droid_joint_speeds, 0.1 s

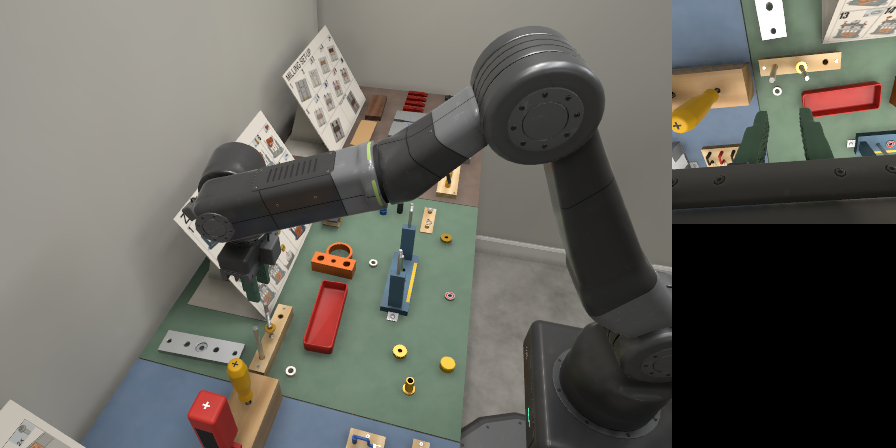R joints -11 43 64 0 73 12, 649 48 230, 0 -1 -100, -1 -100 1, 30. Torso joints 481. Base. Camera 382 483 811, 21 -71 -67, -96 -27 -2

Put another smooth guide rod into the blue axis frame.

[-0.05, 0.21, 0.02, 0.00, -0.24, 0.06, 0.73, 0.000, 0.000, 0.000, 0.00]
